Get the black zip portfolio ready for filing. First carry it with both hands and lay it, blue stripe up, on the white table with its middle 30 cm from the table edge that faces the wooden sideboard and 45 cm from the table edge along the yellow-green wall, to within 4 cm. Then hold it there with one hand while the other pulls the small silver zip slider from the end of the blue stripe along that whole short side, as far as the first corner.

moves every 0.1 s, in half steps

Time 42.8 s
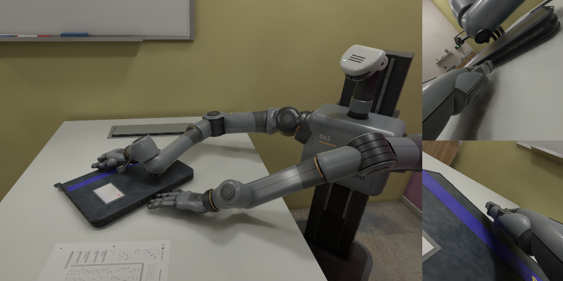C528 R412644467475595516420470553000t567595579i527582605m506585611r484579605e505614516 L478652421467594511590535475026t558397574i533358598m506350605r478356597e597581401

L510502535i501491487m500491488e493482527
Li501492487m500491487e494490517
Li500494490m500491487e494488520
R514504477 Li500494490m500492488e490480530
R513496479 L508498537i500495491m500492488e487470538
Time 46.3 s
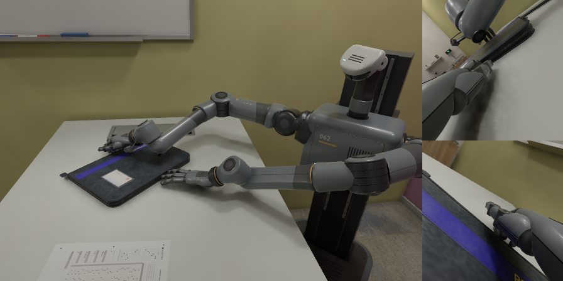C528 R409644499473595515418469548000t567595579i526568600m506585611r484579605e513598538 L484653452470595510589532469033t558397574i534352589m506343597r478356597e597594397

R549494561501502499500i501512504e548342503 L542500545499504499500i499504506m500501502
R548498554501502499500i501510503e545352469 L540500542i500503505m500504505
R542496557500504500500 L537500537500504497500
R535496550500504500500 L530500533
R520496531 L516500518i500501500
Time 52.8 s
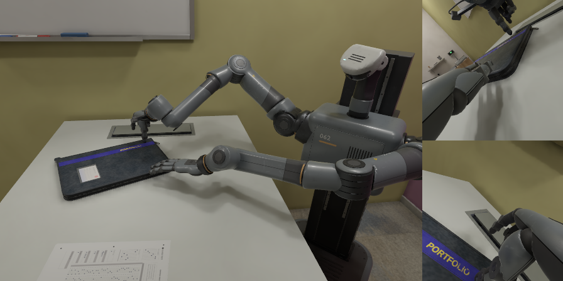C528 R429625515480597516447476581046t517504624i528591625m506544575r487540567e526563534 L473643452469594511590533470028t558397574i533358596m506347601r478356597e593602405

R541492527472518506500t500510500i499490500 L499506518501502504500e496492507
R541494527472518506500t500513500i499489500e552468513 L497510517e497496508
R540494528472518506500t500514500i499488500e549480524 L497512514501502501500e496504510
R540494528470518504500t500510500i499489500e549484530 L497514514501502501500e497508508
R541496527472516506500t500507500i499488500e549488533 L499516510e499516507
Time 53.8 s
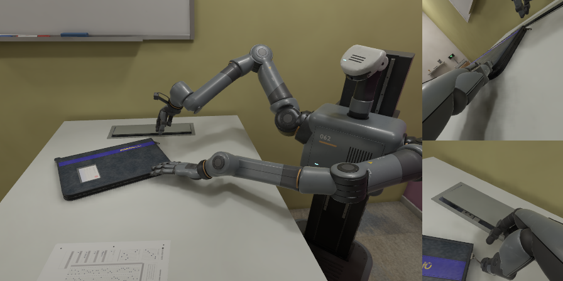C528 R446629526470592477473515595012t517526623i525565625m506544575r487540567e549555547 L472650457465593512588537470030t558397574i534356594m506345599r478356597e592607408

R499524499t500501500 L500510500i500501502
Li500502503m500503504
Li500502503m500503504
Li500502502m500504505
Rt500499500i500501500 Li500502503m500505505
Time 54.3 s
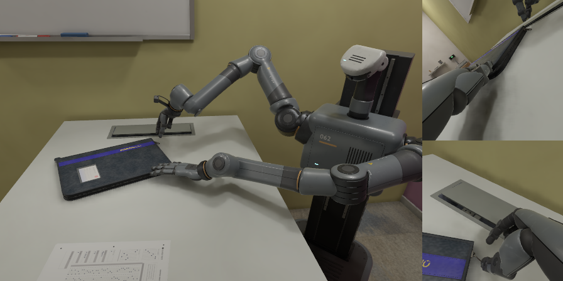C528 R446631526470593477473514595013t517526624i525566625m506544574r487540567e548556547 L472650457464593513587538470030t558397574i534356595m506345599r478356597e592608407

R496506493501500501500i500502500 Li500503504m500505505
R492512486506502503500
R490520482507502504500t500499500 Lm500505505
R489524483506502503500 Li500504503
R490524487504502501500 Li500503503
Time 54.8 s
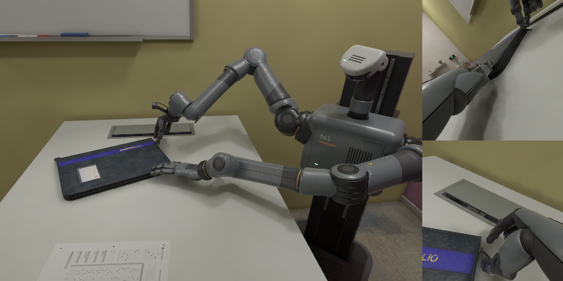C528 R444635523467593482474510596015t517525624i525568625m506544574r487540567e544557546 L472650457464593513587538470029t558397574i533356595m506346599r478356597e592608407

R493522493 Li500503502m500505506
R497514497 Li499504504
R499506499
Li500503503
Lm500506507
hold
R500504500 Li499504505m500506508
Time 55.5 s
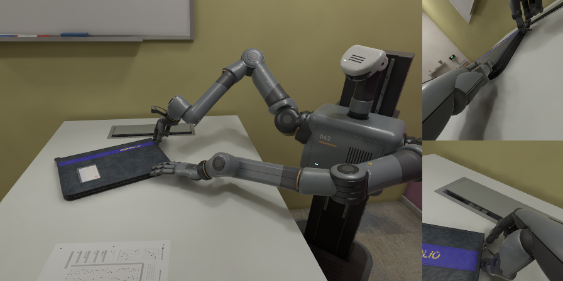C528 R444638522467593482474509596015t517525624i525568625m506544574r487540567e541558546 L472650457464593513587538470029t558397574i533357595m506346600r478356597e592608408

R500508500 Lm500507508
R499512499 Li499504505m500506507
R497514500 Lm500508508
R499512501 Li499505505m500507507
R499500499 L499502499500500500500
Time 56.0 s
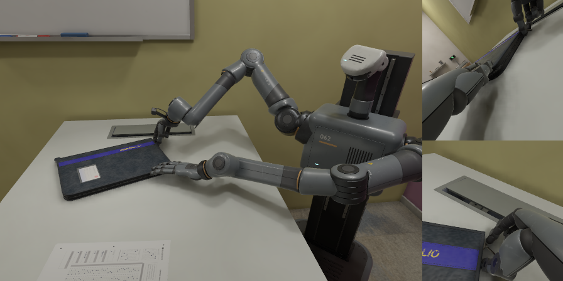C528 R444640522466593483474509596014t517525624i525567625m506544574r487540567e541559545 L472650457464592513587538470028t558397574i533357596m506347601r478356597e592608408

R500500500i500501500 Li499505506
Ri500501500 L500504500i499505505m500505505
Lm500504504
Li500502503
Li500501501m500503503
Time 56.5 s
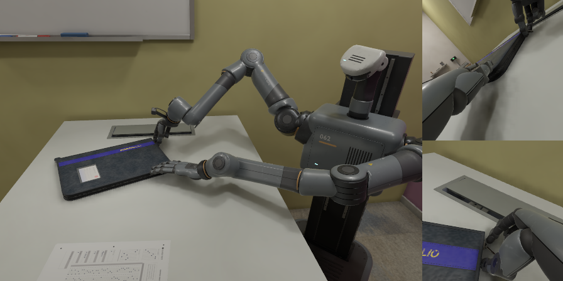C528 R444639522467593482474509596015t517525624i525568625m506544574r487540567e541559546 L472649457463592513587540470026t558397574i533360599m506349604r478356597e592608407

Rt500503500i500497500 Li500501501m500502503
R497500503497498500500t500505500i500495500 L501506499i500501501m500502502
R497498506494496497500 Lm500502502
R499498507493496496500t500504500i500495500 Li500501501
R497500506493496496500t500504500i500495500 Li500500501m500502502
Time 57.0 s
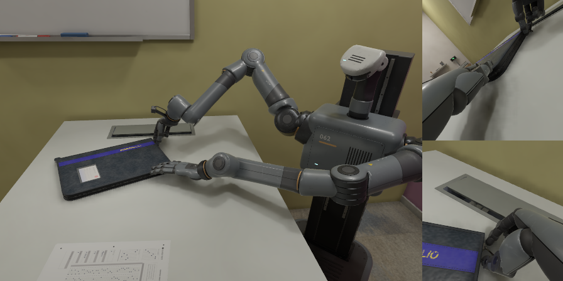C528 R443639523469593479472513595008t517529624i525563625m506544574r487540567e542558546 L472649457463592513587539470027t558397574i533359598m506348603r478356597e592608407

R499500504t500504500i500495500 Lm500501502
Rt500504500i500495500 Li500500501
Rt500504500i500495500 Li500501500m500502502
Rt500504500i500494500 Lm500505505
Rt500504500i500494500 Lm500502501
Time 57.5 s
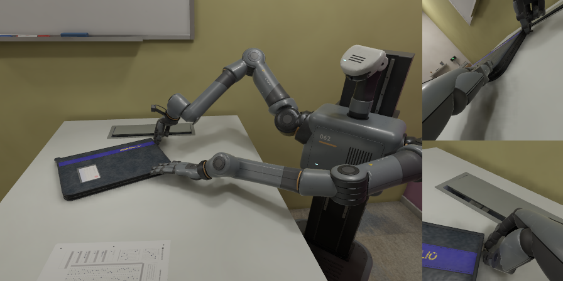C528 R443639523470593477471515595000t517535624i524556625m506544574r487540567e542558546 L472649457463592513587539470027t558397574i533359599m506349604r478356597e592608407

Rt500505500i500495500 Lm500500499
Rt500505500i500498499
Rt500502499i500495498 Li500498497m500499498
Rt500505498i499491497m500500499r500500498 Li500498497m500499497
Rt501509497i499489496m500500497r500500497 Li500498496m500499497
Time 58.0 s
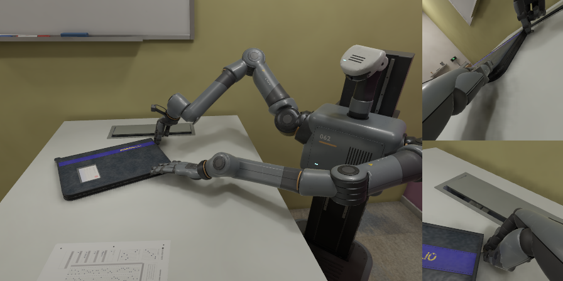C528 R443639523470593477472515595000t517537624i524551625m506544574r487540566e542558546 L472649457463592513587540470026t558397574i533359599m506349604r478356597e592608407

Rt501510497i499492497 Li500498496m500499497
Rm500500497r500500497 Li500498496m500499496
Rt502509497m500500497r500500497 Li500498495m500499496
Rt503509497m500500497 Li500498495m500499495
Rm500500497r500500497 Li500498495
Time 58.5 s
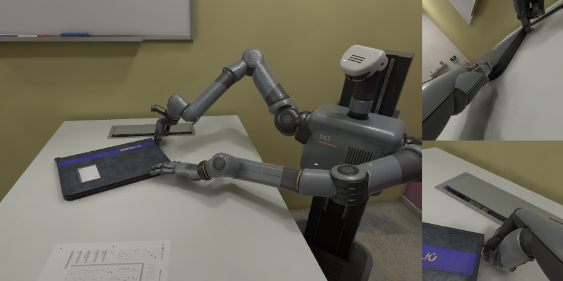C528 R443639523470593477471515595000t516538623i524549625m506544569r487540562e542558546 L472650457463592513587539470028t558397574i533357595m506347599r478356597e592608407

Li500498495
Rt503508497m500500497r500500497 L500504500i500502502m500498500
L500508500i500502504m500498500e497492503
R501500496
R503500489t503509497m500500497r500501499 L503504500m500501502
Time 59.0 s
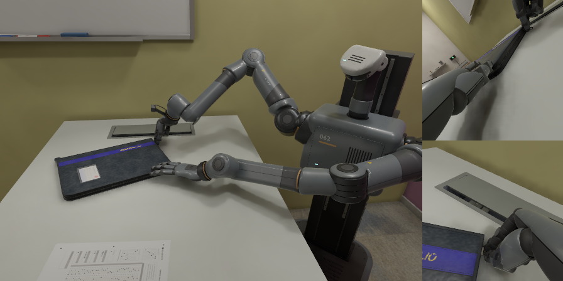C528 R443639523470593477471515595000t516538623i524549625m506544566r487540558e542558546 L472650457464592513587539470031t558397574i534355593m506344597r478356597e592607408

R509500480 Lm500503505
R514500472 Li500502503m500502503
R521500462m500501499r500501499 Lm500504505
R526500452 L500504500i500502504m500505505
R528500446 Li499503505m500504505
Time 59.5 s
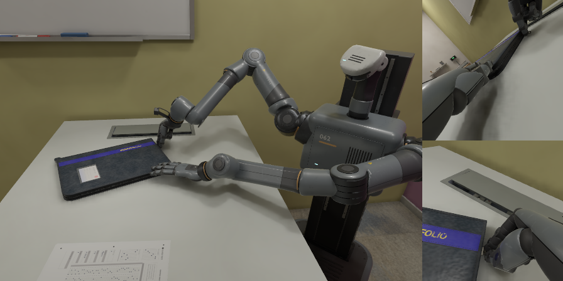C528 R448639515470593477471514595000t516538623i524549625m506545563r487542557e542558546 L472650457463592513587539470030t558397574i534355594m506345599r478356597e592608407

R530500445 Li499504506m500505506
R530500445 Li500503503
R530500445 Li500503504
R528500446 Lm500505505
R528500446499500499500 Lm500505506
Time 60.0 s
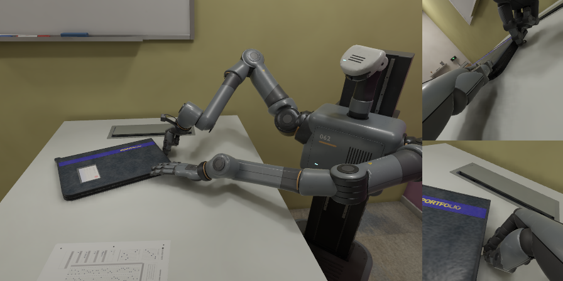C528 R457639500470592477471514595000t516538623i524549625m506545563r487542557e540559546 L472650457463592513587540470029t558397574i533356595m506346600r478356597e592608407

R531500446 Li499504504
R531500446 Lm500505506
R530502445 Lm500505505
R528500446 Lm500505505
R527500453 Li499504504
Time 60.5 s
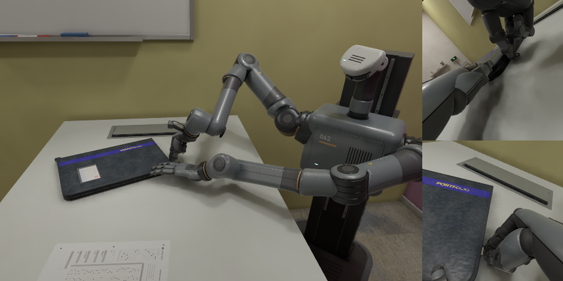C528 R465639485470592477472515595000t516538623i524549625m506545563r487542557e534563544 L472650457462592514587540470029t558397574i533357596m506347601r478356597e592608407

R521500462
R516500470t504509497r500501500 Lm500505506
R511500480
R507500487
Li499504505
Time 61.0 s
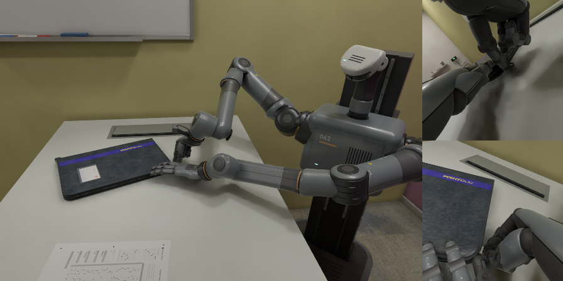C528 R469639478470592476472515595000t517538623i524550625m506545563r486543557e530567543 L472650457462592514587540470028t558397574i533357596m506347601r478356597e592608407

Lm500505505
hold
Li499504504
hold
Rt502508497i499494497
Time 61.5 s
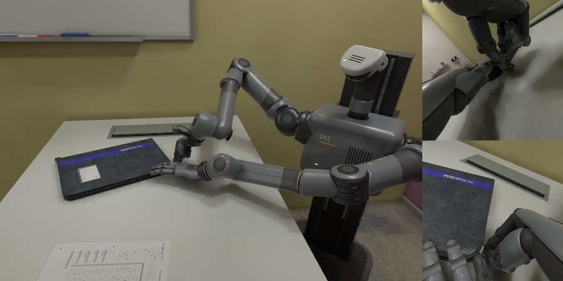C528 R469639478470592476472515595000t517538623i524550625m506545563r486543557e529567543 L472650457462592514587540470028t558397574i533358597m506347601r478356597e592608407

Rt501504499i500497499 L501498499
Rt500499500i500501500 L497482497e493466507
R504496504 L490466487e494448508
R511492508t500499500i500503501 L486454475i500499500m500501501e494464506
R520474511t500499500i500504501 L487448462i500497497m500497497e500468497
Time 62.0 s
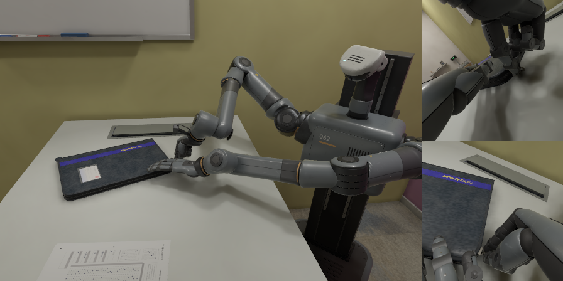C528 R470638479470592476471515595000t517535624i524550625m506545563r486543557e531566544 L470644454464592513587539470024t558397574i533361600m506351606r478356597e592601408

R525454514t501497500i501506501 L493446448i500497497m500496496
R525434520t500491500i501516501m500499505r500498504e549476518 L503446441i500498497e511440477
R520422528t500489500i501517500m500498507r500499505 L511454438m500498498e517440469
R511420534t500492500m500499508r500499505 L517462443e520458463
R506426534t500498500i501505499m500500506r500499506e544492521 L521472453
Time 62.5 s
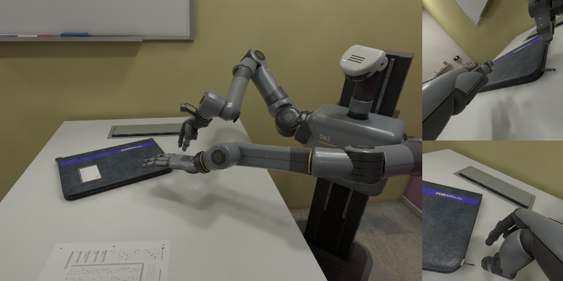C528 R476621486470592476472515595012t517526624i525565625m506543569r487542561e545559549 L471630439464592513587539469028t558397574i533357596m506347602r478356597e595588401

R500444525m500500505e523508520 L517484466
R494464517r500499504e507512513 L513494479
R494482508m500500502 L507500490
R497492503
L501500499
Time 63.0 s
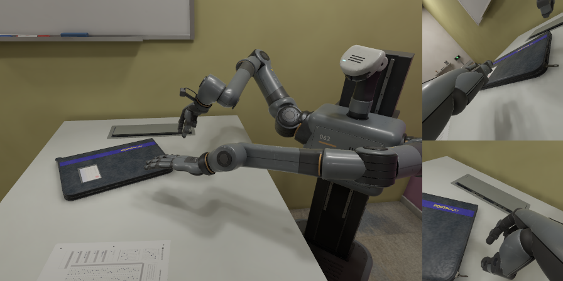C528 R475611490470593476472515595012t517526624i525566625m506544574r487540566e548560552 L474628434464592513587538469028t558397574i533357596m506347601r478356597e598586396

hold
hold
hold
hold
hold
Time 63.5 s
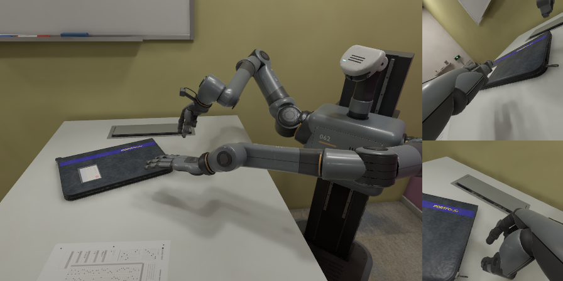C528 R475611490470593477472515595012t517526624i525566625m506544575r487540567e548560552 L474628434464592513587538469028t558397574i533357596m506347601r478356597e598586396

hold
hold
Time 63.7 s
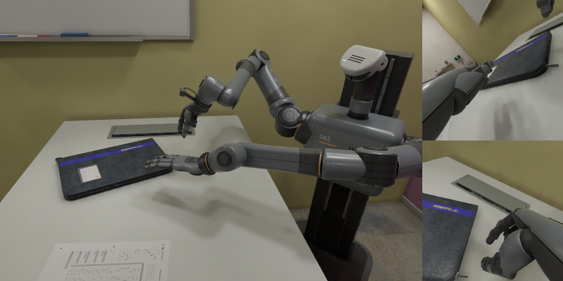C528 R475611490470593477472515595012t517526624i525566625m506544575r487540567e548560552 L474628434464592513587538469028t558397574i533357596m506347601r478356597e598586396

hold
hold
hold
L500500500
done
